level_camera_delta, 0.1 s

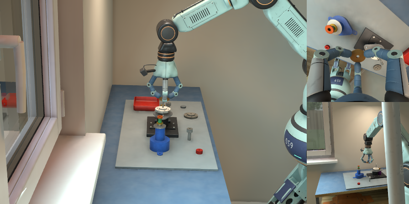R 57 617 1748, 0 100 0, 1 0 100, 32, tips 0 -25 133, 21 12 132, -21 11 132. Base. Camera 781, 1 34 94, 100 -3 0

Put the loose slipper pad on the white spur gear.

R500496548501500500485t500504498i495495497m507498497 B500500500
